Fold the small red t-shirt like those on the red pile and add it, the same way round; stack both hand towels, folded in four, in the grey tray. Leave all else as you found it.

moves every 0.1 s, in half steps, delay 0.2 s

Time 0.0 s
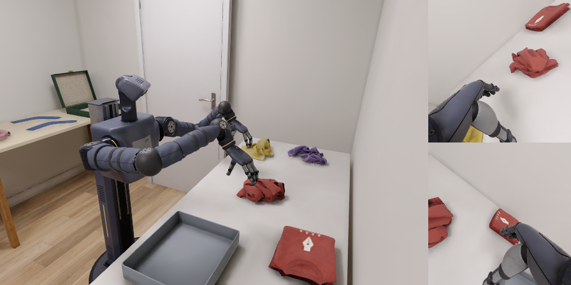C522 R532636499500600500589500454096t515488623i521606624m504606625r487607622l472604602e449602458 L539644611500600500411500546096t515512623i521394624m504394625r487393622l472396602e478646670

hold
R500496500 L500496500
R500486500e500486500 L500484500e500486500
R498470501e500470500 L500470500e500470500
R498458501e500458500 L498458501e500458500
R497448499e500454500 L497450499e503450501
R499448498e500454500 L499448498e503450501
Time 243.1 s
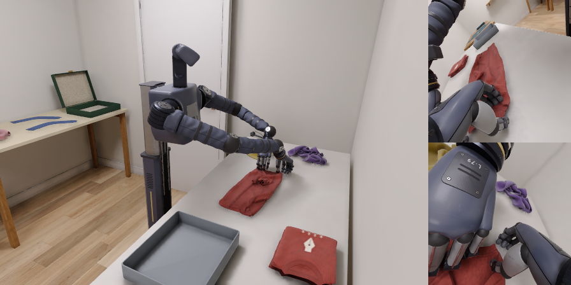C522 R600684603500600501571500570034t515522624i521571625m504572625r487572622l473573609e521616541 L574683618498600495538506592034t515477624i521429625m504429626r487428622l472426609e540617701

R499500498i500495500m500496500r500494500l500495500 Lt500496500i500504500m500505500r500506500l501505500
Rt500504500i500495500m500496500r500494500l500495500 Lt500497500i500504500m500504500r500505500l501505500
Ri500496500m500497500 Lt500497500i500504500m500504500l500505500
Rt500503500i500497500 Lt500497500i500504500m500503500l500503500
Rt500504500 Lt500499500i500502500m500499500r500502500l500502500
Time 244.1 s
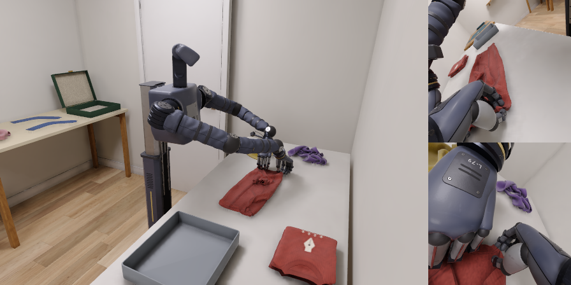C522 R600684603500600500571500570006t516538622i521557623m504560624r487559622l472560609e521616541 L574683618498600495538506592000t517456620i520442623m504442623r487441622l472439609e540617701

R497500499t501506498i500495499r500498499l500498500 Lt501494499i500506499m500501501r500502500l500502500
Rt501501500i500496499m500500501r500498500l500497500 Lt500499500i500505499r500503500l500503500
R499500498t500498501i500497499r500498500 L499500498t500502501i500504500r500503500l500503500
R499500498t500497502i500498500r500498500l500498500 L499500496t499504502i500503500m500501501
Rt500499501i500497500r500498500l500498500 Lt499501501i500503499m500501500
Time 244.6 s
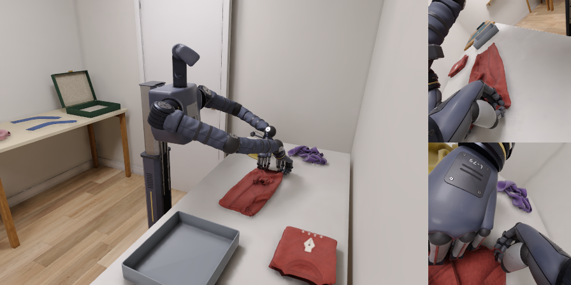C522 R600684603500600501571500571000t516542621i521556624m504556624r487555622l472556609e521616540 L574683618498600495538506592000t516456621i521442624m504443624r487444622l472443609e540617701

R497500499t501510497i499493498m500497499 Lt501490496i500508497m500504499r500502500l500502500
R497500497t503521491i499487495m500494498r500498500 L497500499t502479490i500513495m500507497
Rt503522489i499486494m500493497l500499500 L497500497t502479490
R499500496t503522489m501495498r500498500l500498500 L499502496t502479490i499514495
Ri500484494 L499502496m501505498r500501500l500501500
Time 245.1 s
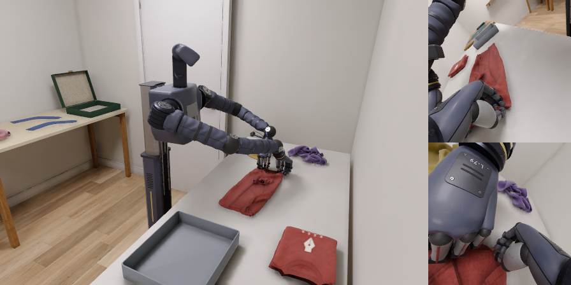C522 R600684603500600501571500570000t515542622i520555625m504553623r487552622l472554609e521617539 L573683617498600495538506592000t516456621i522443624m504447624r487447622l472445609e540617701

R497500497t503522490i500484494m501495499 L499500496t503479490i498515494m501506498r500502500l500502500
R497500499r500499500l501499500 Li498516494
Rt503522489i497484493m500494498r500498500l501498500 Lt503478489m500507497
Rt503523489i497483493m500493497 Lr500501500
Ri496483493 Lt503477489r500501500l500501500
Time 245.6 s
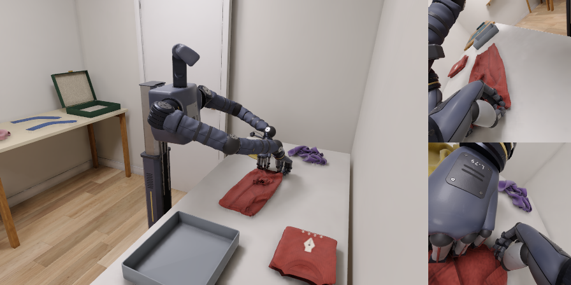C522 R599684602500600501571500570000t516543622i524554625m505553624r487550622l473552609e521617538 L573683617498600495538506592000t516456622i521443625m504447624r487449622l472447609e540618701

Rr500499500l500499500 Li499517493
Rm500493497r500499500
Rt504522489i499482492l500499500 Lm501507497r500501500l501501500
Lt503477488
Rm501493497
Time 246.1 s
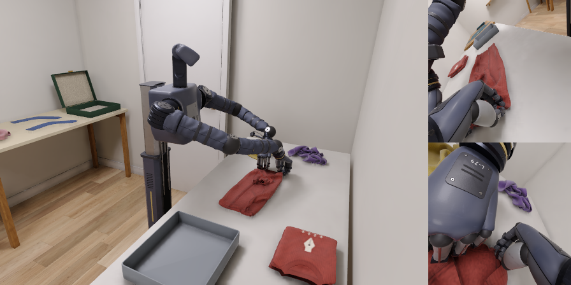C522 R599684602500600501571500570000t514544622i518555626m504552624r487548622l473550609e521617538 L573683617498600495538506592000t515456622i521443625m503447624r487450622l472448609e540618701

Rr500499500
R499492498499500498500 L499494498
R498464494501498497500 L498466494504500499500
R493436488505494496500 L494436490507500497500e512470504
R487422477507494495500 L488422479507500497500m501507497e515468501
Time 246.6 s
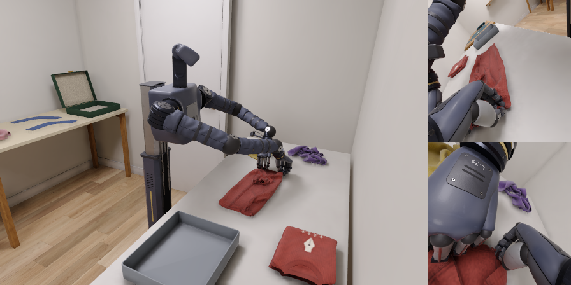C522 R599681602501600501571499571000t513544622i517555626m504553624r487547622l473550609e521615536 L573680616499600496538505592000t515456622i521443625m503448624r487451622l473449609e540617701

R481422469505494496500e498464428 L481422467507500497500e517474493
R475426458505492496500e492464424 L474426456507500497500
R470430450505492496500 L470430450507500497500t503476488i499518493
R464434441505494496500 L464434441506500498500r500501500
R459438434506494498500 L459438432506500498500l500501500
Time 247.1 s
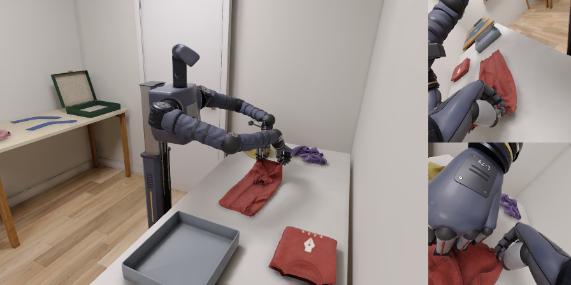C522 R593659591506600506565491575000t513544622i517555626m504553624r487547622l473550609e519607516 L567658606502600503538496592000t516456622i523444626m503448625r487451622l473449609e546610698

R456446425506492498500 L454444426507500497500m501507496
R454452419506492498500 L452452420507500497500
R449460413506494498500e441486414 L450460414507500497500
R447466409505494496500e433488417 L446466410506500498500
R446474405505492496500e424494420 L444474406506500498500
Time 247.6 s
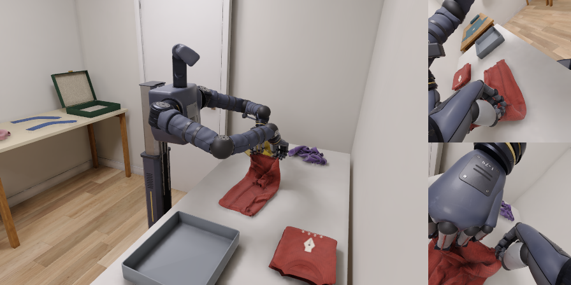C522 R582647573509599511561486578000t513544622i517554625m504553624r487547622l473550609e507603493 L555646587504599509538490592000t516455622i524444626m504448624r487451622l473450609e556609681

R443484404506492498500 L442482407507500497500
R443494404506492498500 L442492407507500497500
R443502404506494498500 L442500407506500498500e513488384
R446510405506494498500 L445510408506500498500e503492387
R447518409506492498500 L446518410506500498500
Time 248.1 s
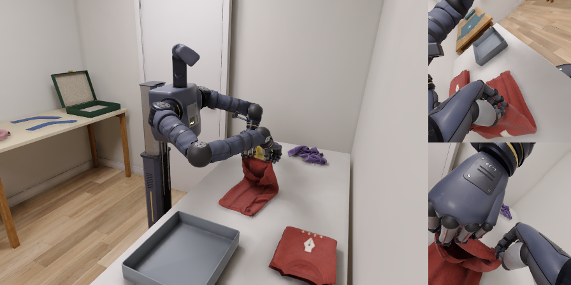C522 R567643548512598516555480581000t513544622i517554625m504553624r487547622l473550609e485603474 L540642562506598516538483591000t516455622i524444626m504448624r487451622l473450609e563607652

R450528414506492498500 L448526415505500496500
R453534417506494498500 L452532420505500496500
R456542425506494498500e433510483 L454542426507500497500
R461550432506492498500e444510489 L459550432507500497500
R466556440505492496500 L464556441505500496500e469508432
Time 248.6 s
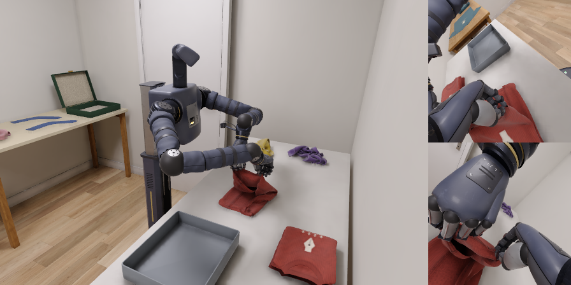C522 R553652523513596523549474583000t513544622i517554625m504553625r487547622l473550609e464607466 L526651538509597524537475589000t516455622i524444626m504448624r487451622l473450609e559608624

R471560447505494496500 L470560450505500496500e471506443
R475566458506494498500 L475564458506500498500e470514450
R481570467506492498500 L481570467506500498500
R487574477506492498500 L488574479505500496500
R493568488504494499500 L491568488505500496500
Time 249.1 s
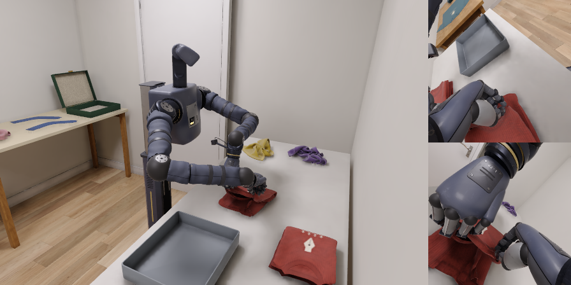C522 R546667512514595528543468584000t513544622i517554625m504553625r487547622l473550609e456613467 L519667527512595529536469588000t516455622i524444626m504448624r487451622l473450609e550612608

R496542495 L496540495
L499512498
R500500500499500498500 L501500502
hold
hold
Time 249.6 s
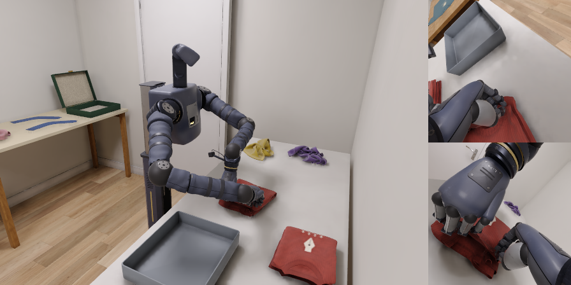C522 R545676510515594531540466585000t513544622i517554625m504553625r487547622l473550609e456618469 L518676525513594531536466587000t516455622i524444626m504448624r487451622l473450609e547616605

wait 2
R499502498 L499504496
R499506496 L496508491
R498508494 L494510490
R498508494 L494510490m501507497
R496506495t504514494i503488495m500497498r500505500l499504501 L495506491t502486493i497511495m501502498r500496500l499496500
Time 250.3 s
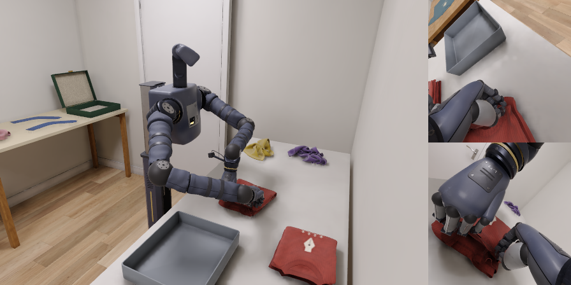C522 R545677509515594530540466585000t513544622i517554625m504553625r487547622l473550609e456618469 L518678524513594531536466587000t516455622i524444626m504448624r487451622l473450609e546617604

R495502493t503498500i502501499m500506500r500509500l499508501 L495502491t500503500i497500498m500493500r500490500l499490501
R496500491t502486502i503511500m500511500r499520502l499515501 L495502491t499515502i498492499m500489500r500486501l498485500
R496500491t501483503i501511500m500511501r500514501l500511500 L495502491t499518503i498491500m500487501r501491500l500490500
R495502493t500485502r501507499l501510499 L495502493t500515502i499491501r500492499l501494499
R495502493t500494501i500503500r501502498 L495500493t500506501i500496501m500496501r500495499l501495500
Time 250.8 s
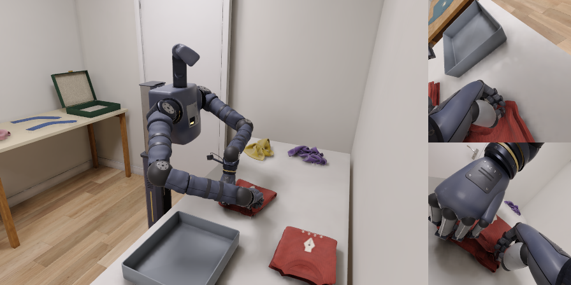C522 R544678508515594530540466585009t515537623i520560625m504561625r487562623l472561610e455618469 L516679522513594531536466587008t515463623i521440624m504440625r487440622l471438610e544617602

R494500490497500503500t500492500i500507500m500507500r500508499l500510499 L494500490496500501500t500508500i500492500m500493500r500491500l501490500
R492498486493500505500t500494500l500508500 L492500486493500503500i500494500r500492500
R492498486493500503500 L492500486491500504500t500505500
R492498486491500504500r500502500 L492498486491500504500i500498500m500498500r500497500l500497500
R491496482489500504500t500495500i500504500m500505500r500504500l500504500e497480493 L491494482489500504500t500505500i500495500m500496500r500495500l500495500
